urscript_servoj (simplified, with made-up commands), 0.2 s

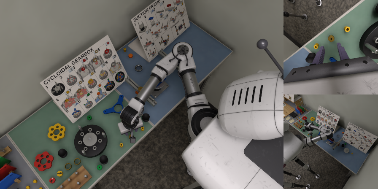R joints 40 99 -96 141 -89 79 122, 509 150 77, 0 -1 -100, 39 92 0, 41. Torso joints 682. Base. Camera 218 385 1227, 31 -33 -89, -71 -71 1
servoj([0.7029, 1.7332, -1.6729, 2.4547, -1.5467, 1.3874, 2.1373])
rq_move(160)
set_torso([0.682])
set_base([0.000, 0.000, 0.0000])

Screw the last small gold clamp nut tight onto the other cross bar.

servoj([0.6759, 1.7001, -1.7513, 2.4622, -1.6270, 1.3561, 2.1232])
